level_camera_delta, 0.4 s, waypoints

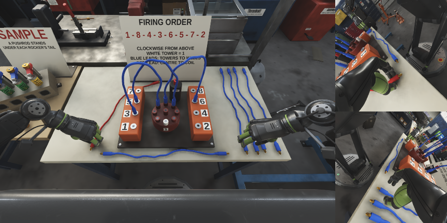R 320 519 188, 1 100 1, -100 1 0, 40, tips 15 19 124, 24 74 125, 6 74 125, -10 40 66, -21 39 59. L -306 553 206, 1 100 0, -99 1 16, 16, tips 15 -29 124, 24 -61 125, 7 -58 125, -10 -41 65, -21 -39 59. Base. Head 0 57. Camera 1430, 0 84 54, 100 0 0

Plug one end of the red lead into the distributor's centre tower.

Rt500500500i500501500m500500500r500500500l500500500 L500500500500500500494t500500500i500506500m499501500r500500500l500500500 B500500500
